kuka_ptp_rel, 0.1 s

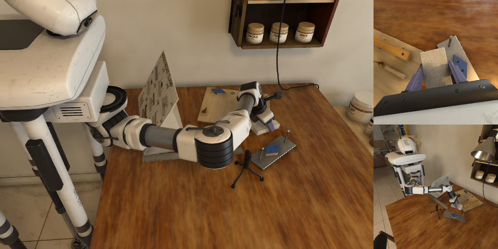R joints 37 103 -96 105 -104 60 54, 823 174 902, 49 20 -85, 37 -93 -1, 57. Torso joints 584. Base. Camera 444 -659 1616, 4 76 -65, 100 -5 0

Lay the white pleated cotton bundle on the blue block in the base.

PTP_REL {A1 2.03, A2 -1.25, A3 0.09, A4 -1.76, A5 2.78, A6 -1.41, A7 -8.34}
GRIP(54.8)
